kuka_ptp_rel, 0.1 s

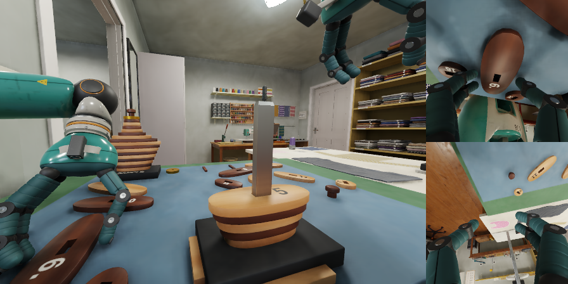R joints 154 68 -109 113 108 -105 58, 431 -258 1137, 14 -50 -85, 99 11 10, 63, tips 0 -41 145, 12 40 146, -12 40 146. L joints 75 64 -52 107 -69 100 -2, 368 189 891, -47 -17 -87, 45 -89 -7, 65, tips 0 41 145, 12 -41 146, -12 -40 147. Torso joints 433. Base. Head 0 5. Camera 195 0 1034, 100 0 -9, 0 -100 0

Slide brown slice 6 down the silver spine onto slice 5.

R: GRIP(63.5)
L: PTP_REL {A1 0.24, A2 -0.15, A3 -0.20, A4 0.00, A5 -0.17, A6 0.26, A7 0.39}
L: GRIP(46.7)
L: SET_thumb({thumb_x 0.0, thumb_y -8.0, thumb_z 0.0})
L: SET_index({index_x 0.0, index_y 8.0, index_z 0.0})
L: SET_middle({middle_x 0.0, middle_y 8.0, middle_z 0.0})
